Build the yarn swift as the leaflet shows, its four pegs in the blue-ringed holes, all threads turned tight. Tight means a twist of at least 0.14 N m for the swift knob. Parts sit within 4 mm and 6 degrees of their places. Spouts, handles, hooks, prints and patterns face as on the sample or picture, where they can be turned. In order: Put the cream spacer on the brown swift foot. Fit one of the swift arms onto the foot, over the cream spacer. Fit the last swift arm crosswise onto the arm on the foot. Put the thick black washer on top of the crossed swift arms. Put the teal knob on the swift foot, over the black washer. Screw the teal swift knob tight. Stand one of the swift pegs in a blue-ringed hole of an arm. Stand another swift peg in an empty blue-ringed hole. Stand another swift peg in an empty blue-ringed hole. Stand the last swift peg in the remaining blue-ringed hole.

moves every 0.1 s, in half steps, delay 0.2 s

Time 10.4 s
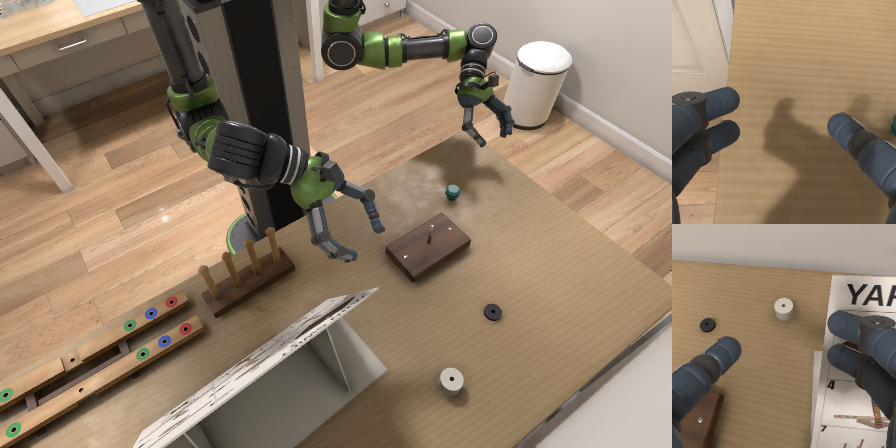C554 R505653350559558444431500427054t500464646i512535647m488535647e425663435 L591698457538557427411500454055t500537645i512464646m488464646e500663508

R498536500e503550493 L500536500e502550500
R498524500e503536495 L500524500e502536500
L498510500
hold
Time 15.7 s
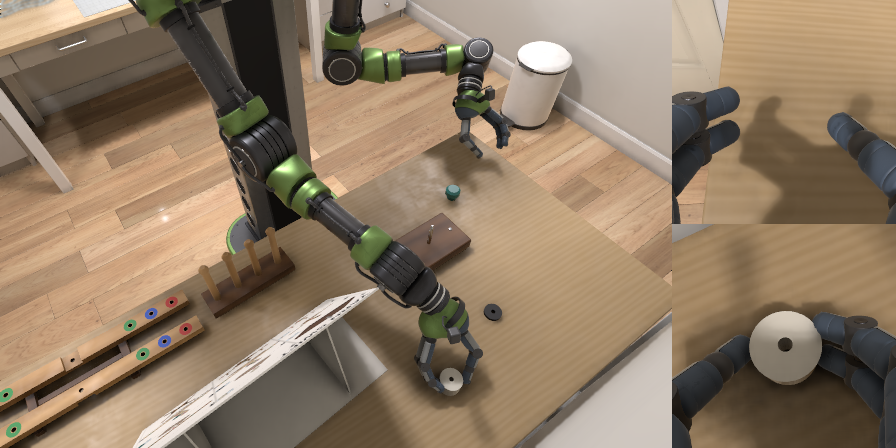C554 R546715315512571430401501483038t500471646i512525647m488528647e460655409 L591705457538557427411500454055t500537645i512464646m488464646e499672508

Rt500512497i500495498m500492498
Rt500510497
Rt500509498i500493499
Rt500508498
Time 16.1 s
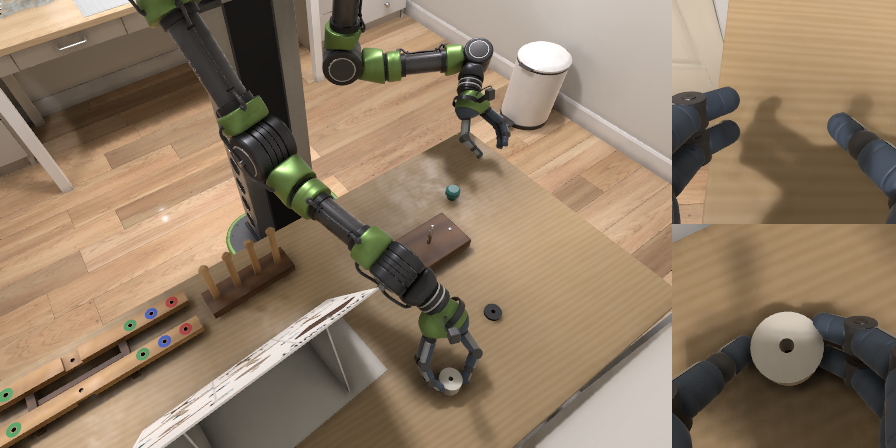C554 R546715315512571430401501483034t500475645i512525646m488527646e460655409 L591705457538557427411500454055t500537645i512464646m488464646e499672508

hold
hold
R497478505
R496460513500496500500
R489448546500486500500
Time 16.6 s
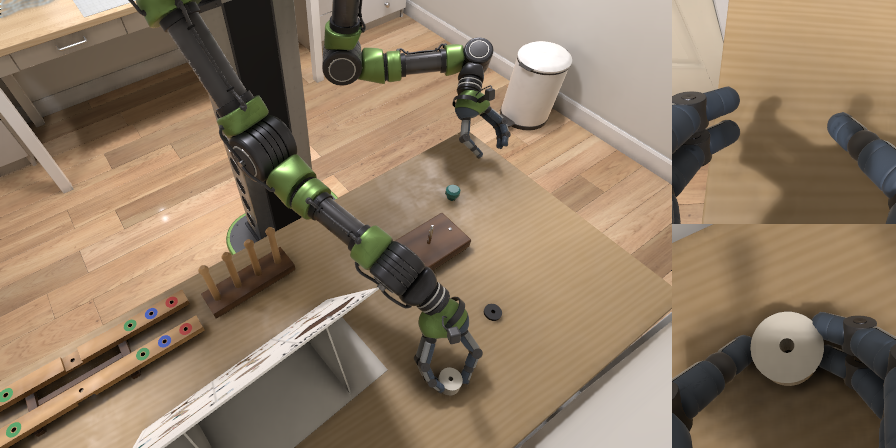C554 R546715315512571430401501483034t500475645i512525647m488527646e460655409 L591705457538557427411500454055t500537645i512464646m488464646e499672508

R481450582500474500500
R474458614500464500500
R472460628498460500500t500509498i500492498m500491498
R473464634498458500500t500511497i500491497m500490498
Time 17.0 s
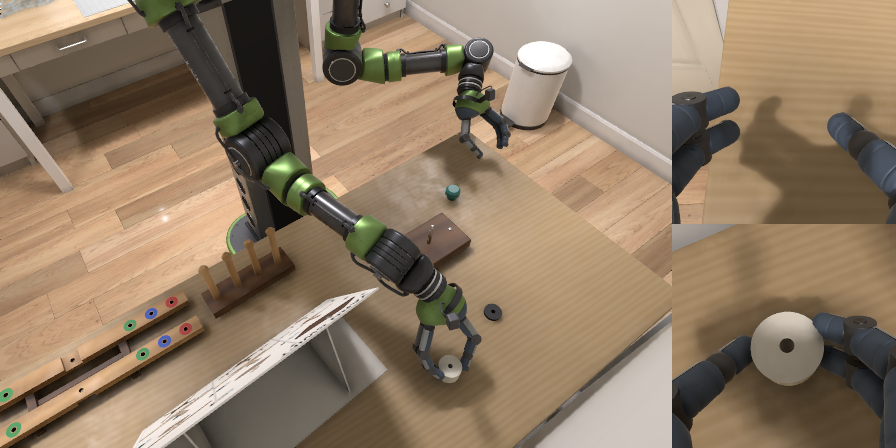C554 R544707324519571432403500474034t500475645i512525647m488527646e451662417 L592706457538557427411500454055t500537645i512464646m488464646e499672508

R473466636500456500500t500512496i500490497m500489497
R473468634500456500500
R473468634500456500500t500512497
R473468634500456500500
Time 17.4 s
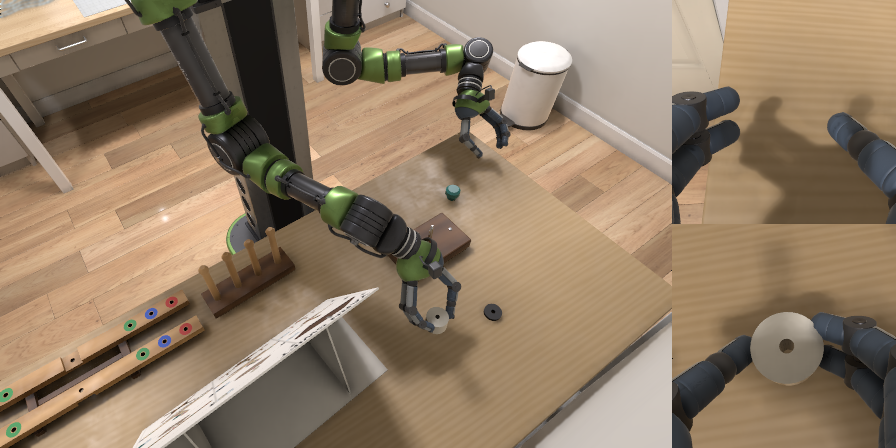C554 R540701346534570438412500452034t500475645i512525646m488527646e439669430 L591705457538557427411500454055t500537645i512464646m488464646e499672508

R473468634500456500500
R473468634502456500500
R473468634502458500500
R474468630500458500500
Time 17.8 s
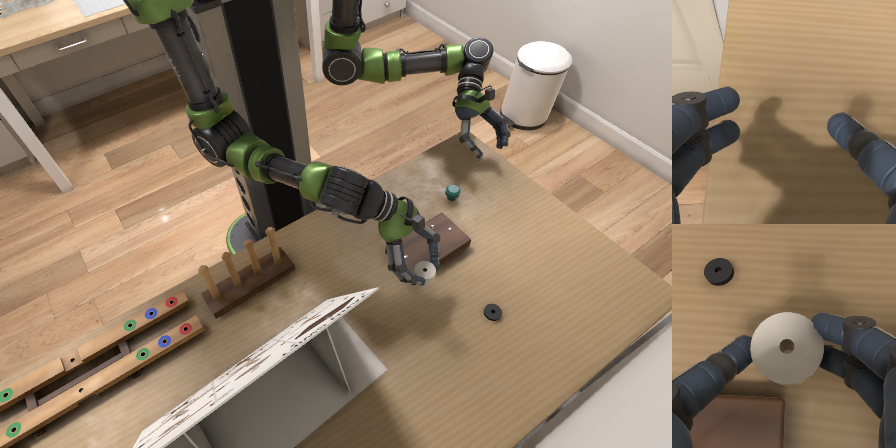C554 R537696368549570448427500431034t500475645i512525646m488527646e429672439 L591705457538557427411500454055t500537645i512464646m488464646e500672508

R475470622500460500500
R482476600500466500500
R486482573502476500500
R493490542502486500500
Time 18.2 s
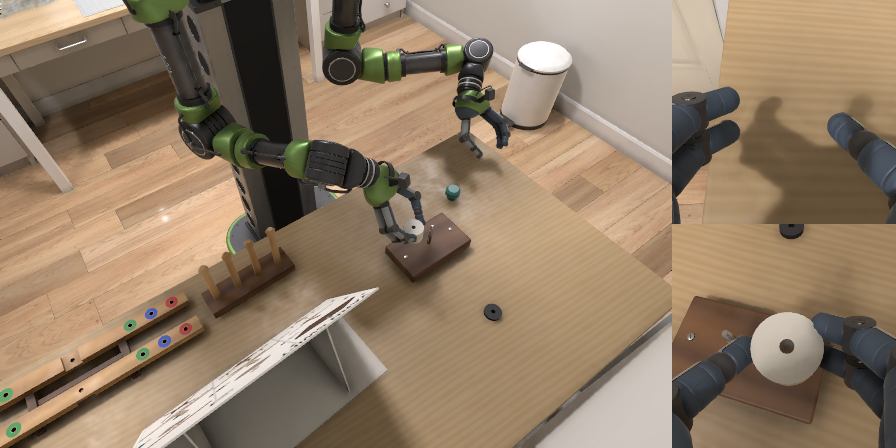C554 R533691390559570461445499416034t500475645i512525646m488527646e421673446 L591705457538557427411500454055t500537645i512464646m488464646e500672508

R495496519t500510498i500492498m500491498
Rt500508498i500494498m500492498
hold
hold
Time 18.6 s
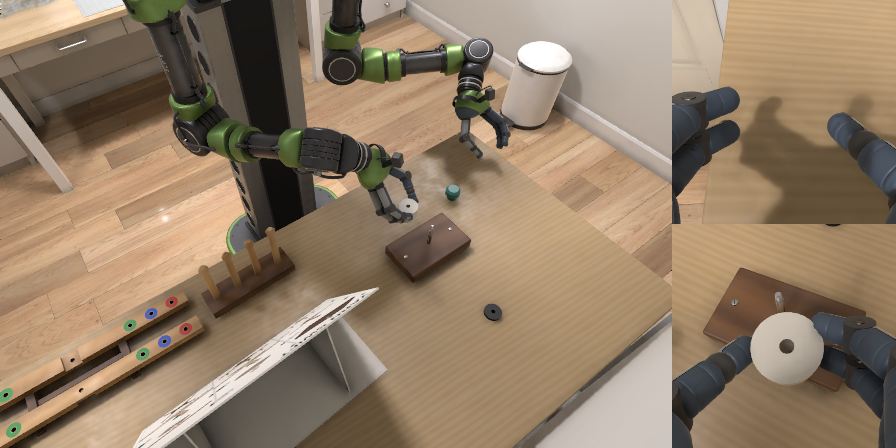C554 R532689397562571466452500412034t500475645i512525646m488527646e419673447 L591705457538557427411500454055t500537645i512464646m488464646e500672508

R515498493
R532498487500500502500
R551498479
R557500477501500504500
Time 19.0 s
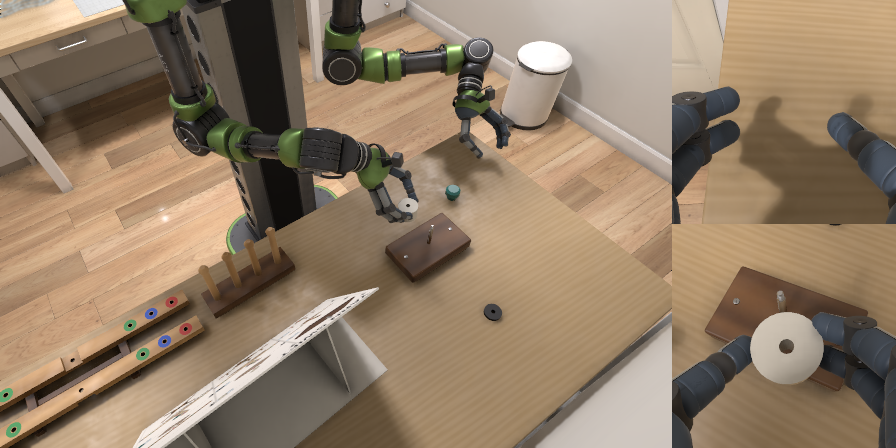C554 R533689397562571467453500412034t500475645i512525646m488527646e421673445 L591705457538557427411500454055t500537645i512464646m488464646e500672508

R553504477
R543508481500500502500
R526514488
R511522494
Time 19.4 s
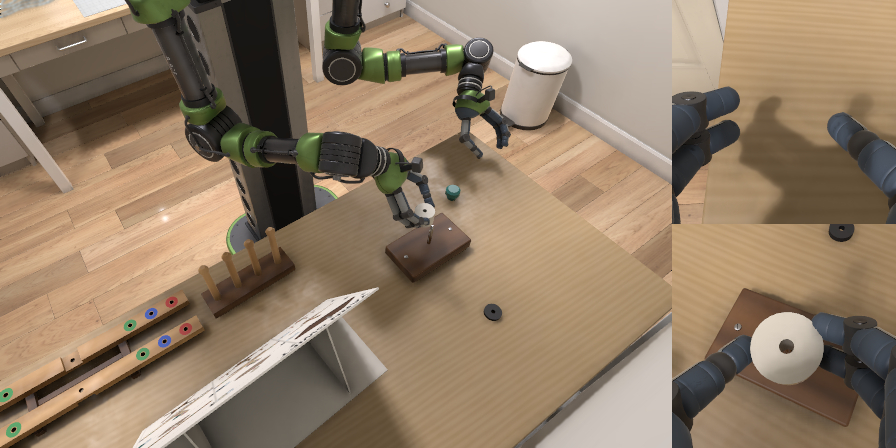C554 R542690393561572467453500412034t500475645i512525646m488527646e430672440 L592706457538557427411500454055t500537645i512464646m488464646e500672508

R502530500
R498536500
R498544500
R498550500
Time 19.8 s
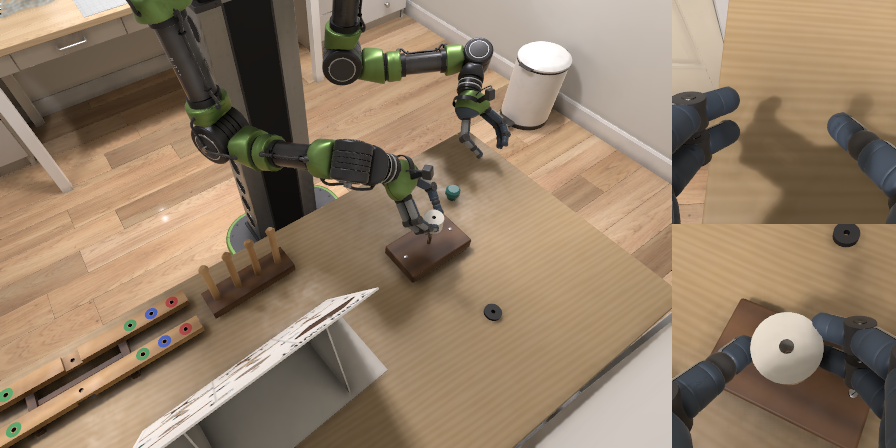C554 R545694392561572467453500412034t500475645i512525646m488527646e431672439 L591705457538557427411500454055t500537645i512464646m488464646e499672508

R498554500
R498552502
R498542502
R498530502t500506499i500495499m500494499
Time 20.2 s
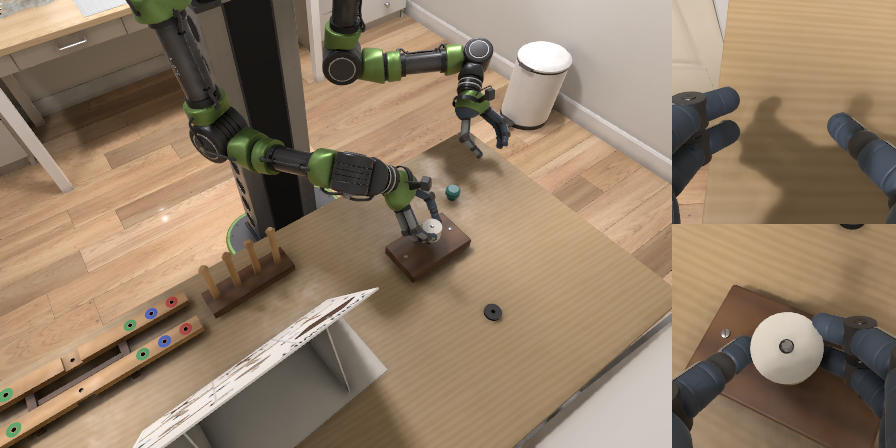C554 R545702391561572467453500412034t500475645i512525646m488527646e430672440 L591705457538557427411500454055t500537645i512464646m488464646e500672508

R498516500t500502500i500498500m500498500
Rt500499500i500501500m500501500
Rt500498500i500502500m500502500
Rt500497500i500503500m500503500
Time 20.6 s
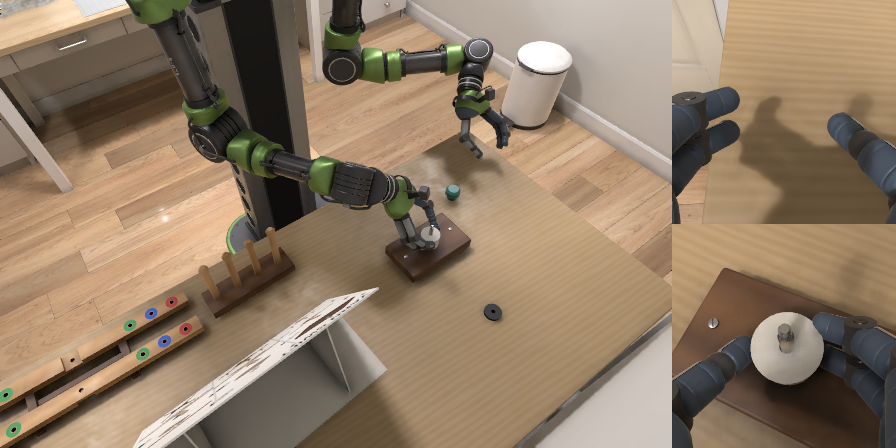C554 R545708392561572467453500412036t500474645i512525646m488528647e430672440 L591705457538557427411500454055t500537645i512464646m488464646e500672508

Rt500496500i500504500m500504500
Rt500492500i500508500m500507500
Rt500493500m500505500
Rt500495500
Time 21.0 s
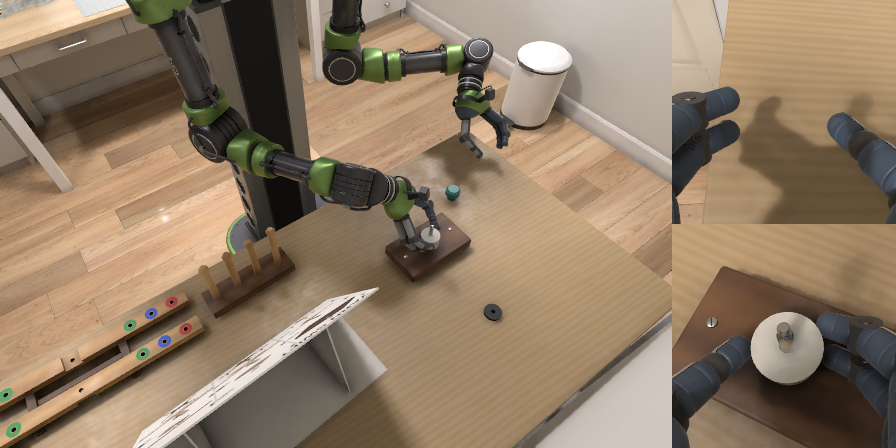C554 R545708392561572467453500412046t500469645i512531647m488533647e430672440 L591705457538557427411500454055t500537645i512464646m488464646e500672508

R498500502
hold
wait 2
R494486503
R490474504
